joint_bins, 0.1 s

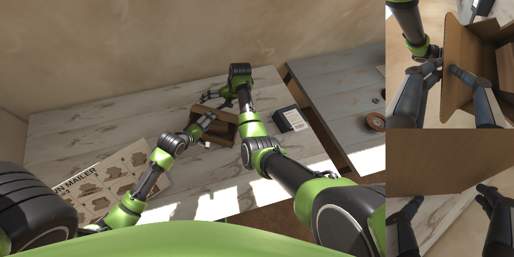R joints -5 28 66 2 -95 -88, 619 -77 113, -6 66 -75, -3 75 67, 101, tips 0 -60 146, 12 58 147, -12 58 146. L joints -31 -15 115 12 -55 -16, 481 -74 225, 72 -69 -7, -5 4 -100, 0, tips 0 7 143, 12 -13 147, -12 -6 146. Torso joints 737. Base. Camera 95 2 902, 44 1 -90, 2 -100 0

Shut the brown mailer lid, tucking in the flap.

128 128 128 128 128 128 202 128 128 128 128 128 128 128 128 128 129 128 119 137 144 120 0 128 128 128 128 128 128 128 128 128 128 128 128 128
